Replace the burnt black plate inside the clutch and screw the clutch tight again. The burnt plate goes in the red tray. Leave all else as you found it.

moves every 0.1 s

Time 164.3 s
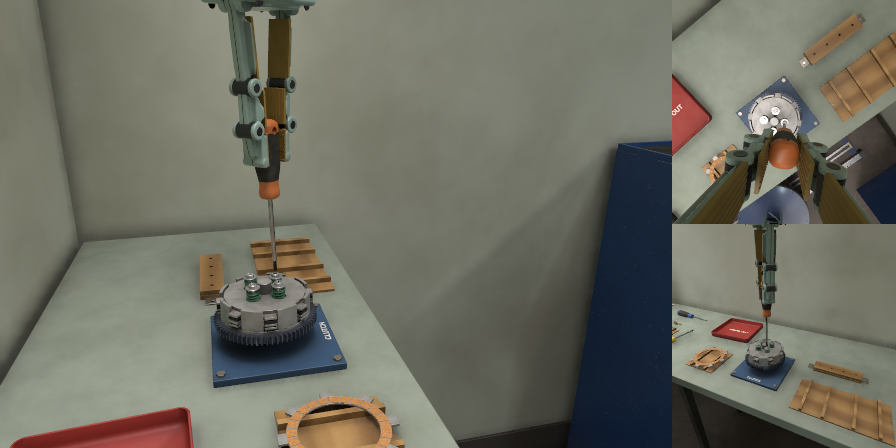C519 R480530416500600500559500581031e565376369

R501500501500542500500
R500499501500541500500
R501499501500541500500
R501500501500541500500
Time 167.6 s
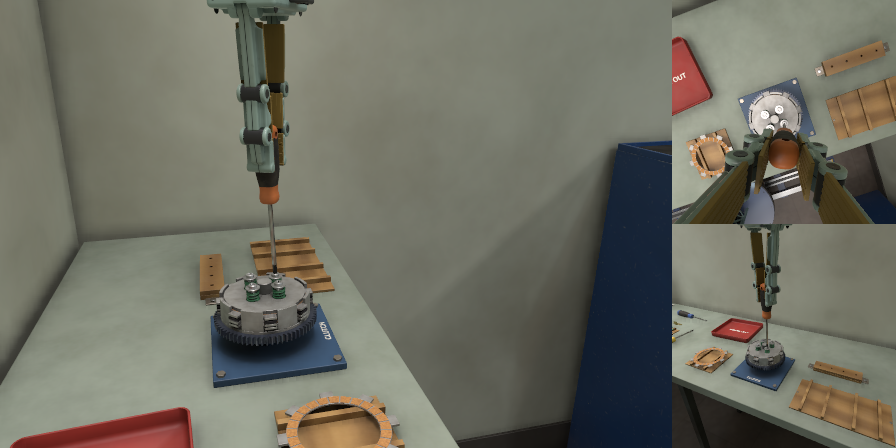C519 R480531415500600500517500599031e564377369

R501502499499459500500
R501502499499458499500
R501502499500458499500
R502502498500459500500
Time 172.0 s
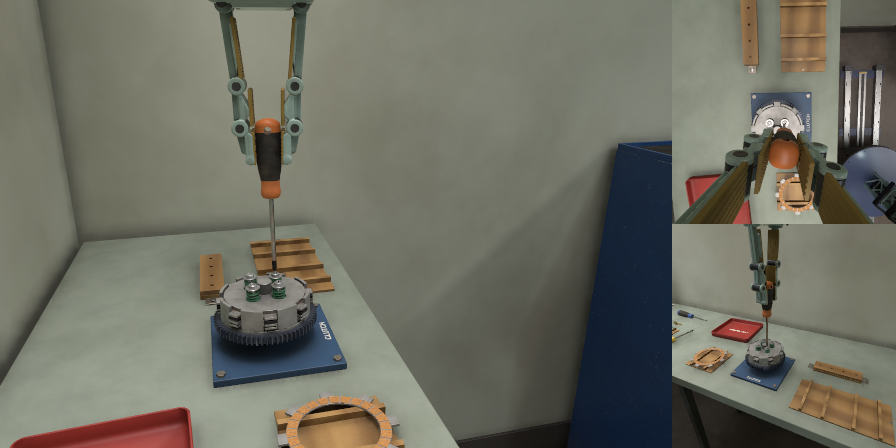C519 R481529417500600500600500500031e565376369

R502500500500541500500
R502500500500542500500
R502500500500541500500
R501501500500533500500
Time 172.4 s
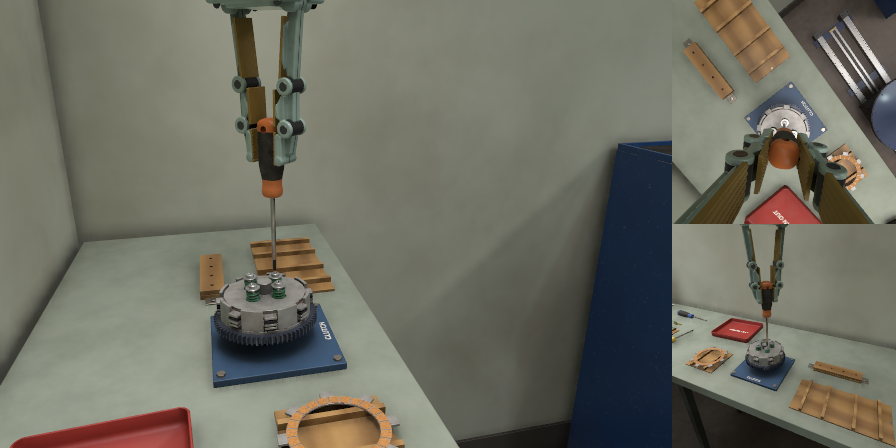C519 R482529417500600500581500441031e565376369

R501503500500520500500
R500505499500508500500
R500505499500502500500
R500503500500501500500
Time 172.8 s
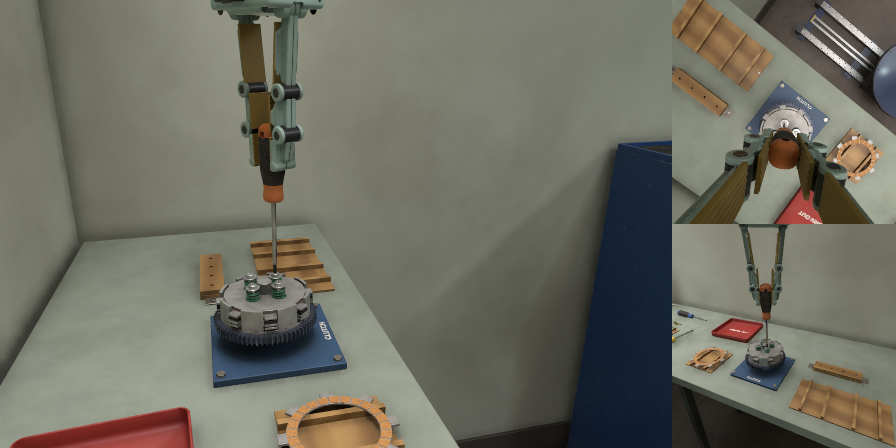C519 R482531416500600500568500427031e565376369

hold
hold
R499502500500483500500
R499502500500466500500
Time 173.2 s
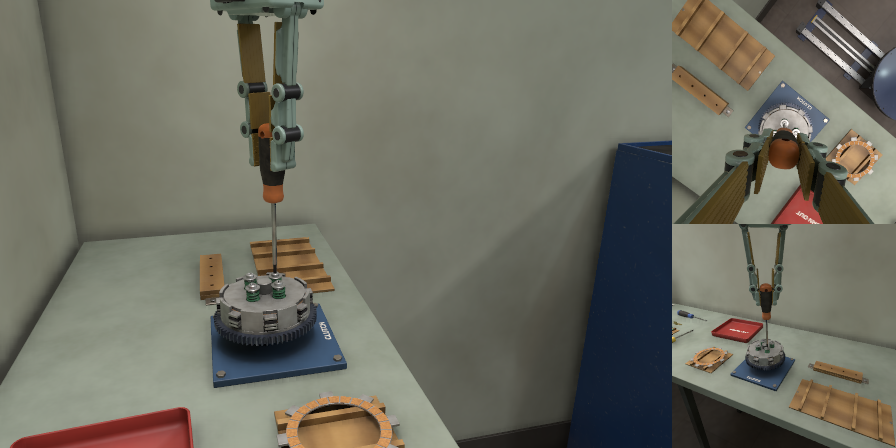C519 R482531417500600500570500429031e565377370

R499502500500459500500
R499502499500459500500
R499502499500459500500
R498502499500459500500
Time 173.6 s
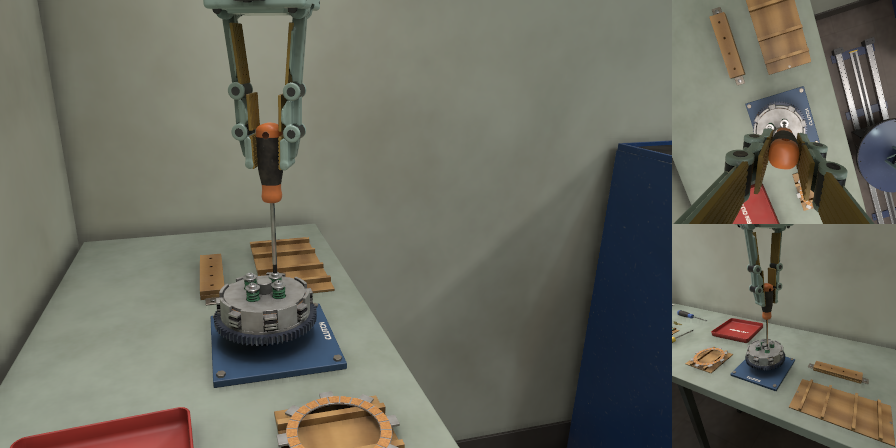C519 R481531417500600500599500488031e564377369

R499502499500459500500
R499502499500459500500
R499502499500459500500
R499502499499459500500
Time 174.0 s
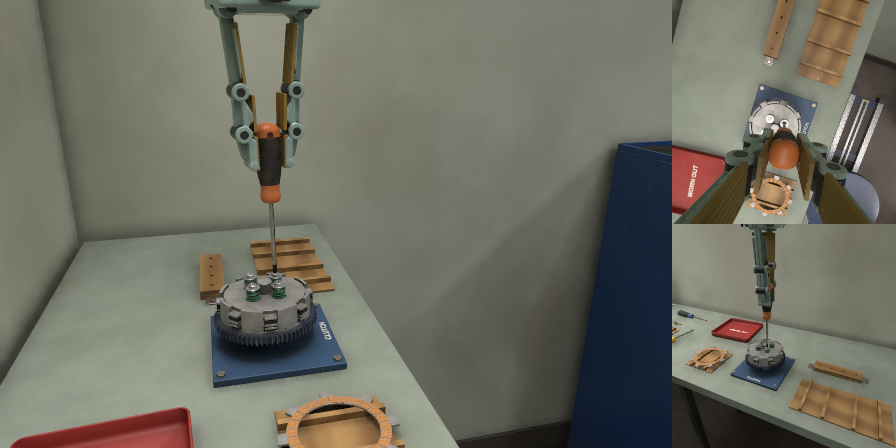C519 R481531416500600501592500540031e564377369

R500502499499459500500
R500502498500459500500
R500502498500459500500
R500502498500459500500
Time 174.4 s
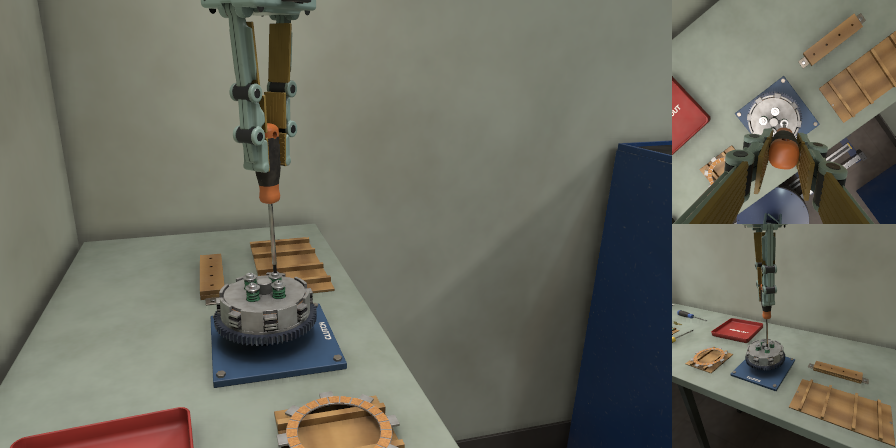C519 R480531416500600501546500589031e564377369

R501502499499458500500
R501502499499459500500
R500502498500459499500
R501502498500459500500
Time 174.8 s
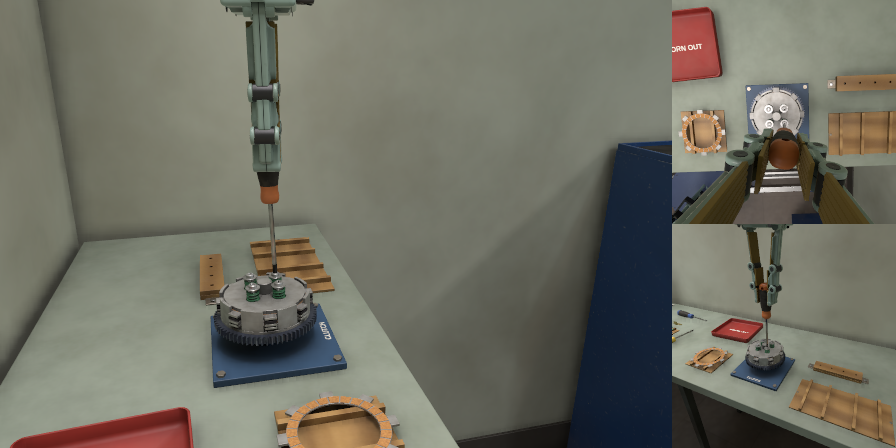C519 R481531415500600500487500599031e564377369

R502502498500459500500
R502502499499459500500
R501502499500459499500
R501502500500459499500
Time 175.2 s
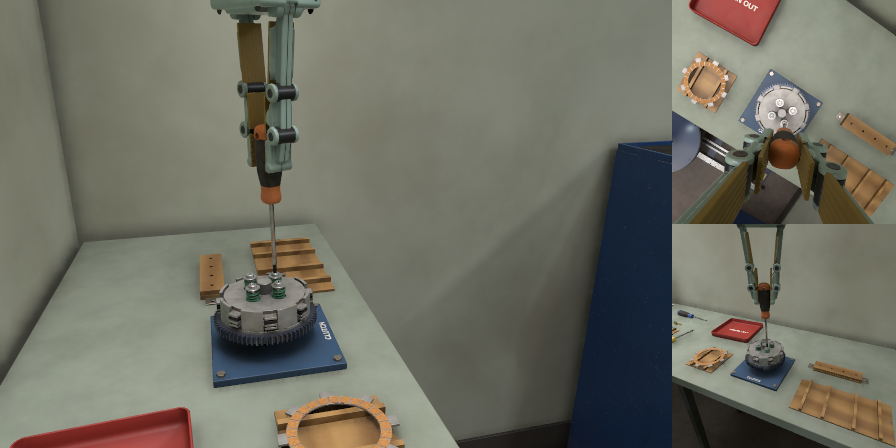C519 R481531415499600500432499574031e565376368

R501502500500459499500
R502502500500459499500
R502502500500459499500
R502502500500459500500
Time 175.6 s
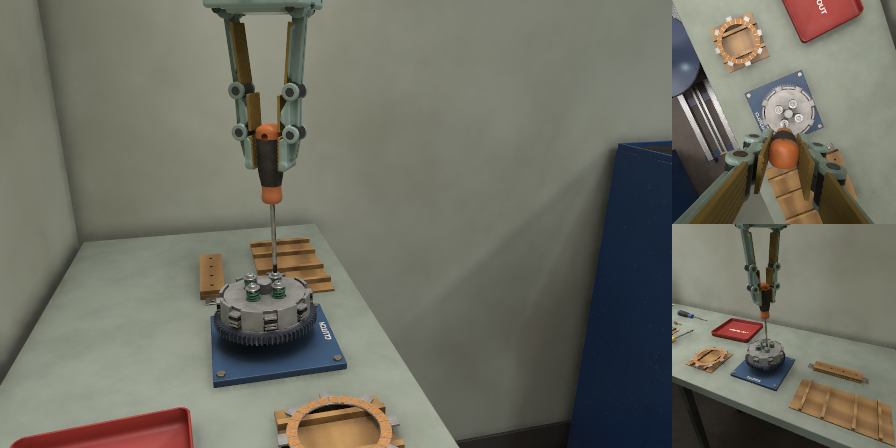C519 R482531415500600500402500522031e565376368

R501502501500459499500
R501502501500459499500
R501502501500459499500
R502502501500459500500
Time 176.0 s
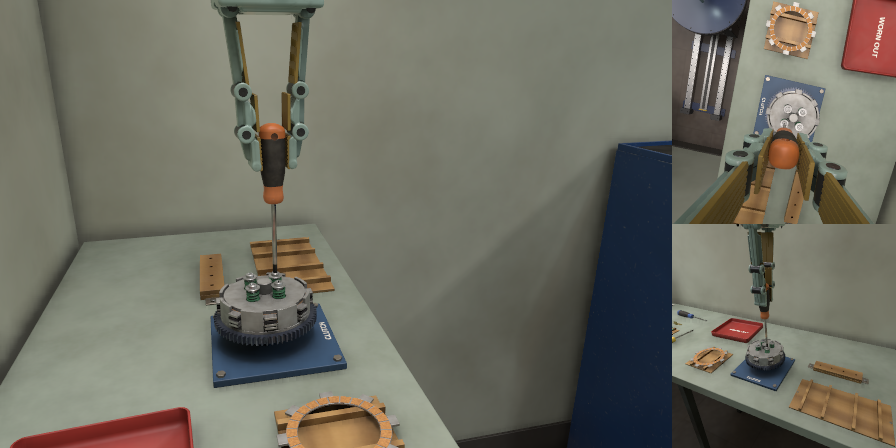C519 R482531415500600500408500462031e565376369

R501502501500459499500
R500499501500469499500
R500496501500488499500
R500494500500510500500
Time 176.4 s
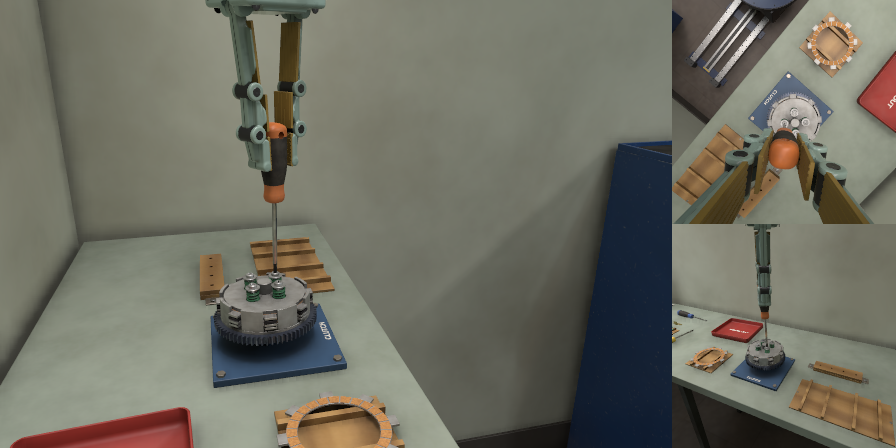C519 R482530415500600500431500428031e565376369

R500496499500528500500
R499499499500538500500
R499500499500541500500
R499499499500541500500
